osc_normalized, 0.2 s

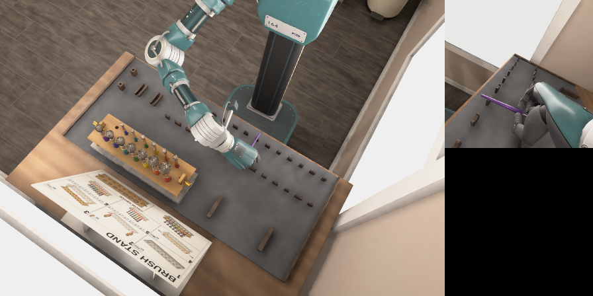R 435 90 28, -25 7 -97, 7 100 6, 0, tips 17 34 107, 19 53 108, 7 44 69, -10 41 61, -22 40 56. Base. Camera 857 161 1083, -36 -14 -92, -48 88 6

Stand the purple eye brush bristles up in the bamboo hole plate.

[0.019, -0.080, 0.132, 0.007, -0.067, 0.006, 1.00, 0.000, 0.000, 0.000, 0.000, 0.000, 0.000, 0.000, 0.000, 0.000, 0.000, 0.000, 0.000, 0.000, 0.000, 0.000, 0.000, 0.000, 0.000]
